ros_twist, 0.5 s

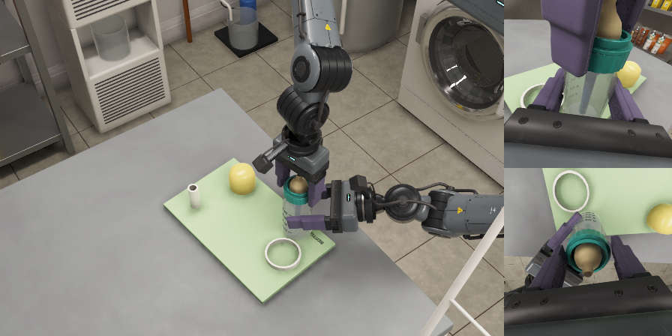R 517 22 943, 0 0 -100, 24 -97 0, 66. L 521 18 882, 75 -64 -17, -65 -76 0, 62. Camera 1011 632 1891, -36 -56 -75, -83 56 -3

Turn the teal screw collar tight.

right_twist: {linear: {x: 0.000, y: 0.000, z: 0.000}, angular: {x: 0.00, y: 0.00, z: 2.02}}
right_gripper: {position: 0.066}
left_twist: {linear: {x: 0.000, y: 0.000, z: 0.000}, angular: {x: 0.00, y: 0.00, z: 0.00}}
left_gripper: {position: 0.052}
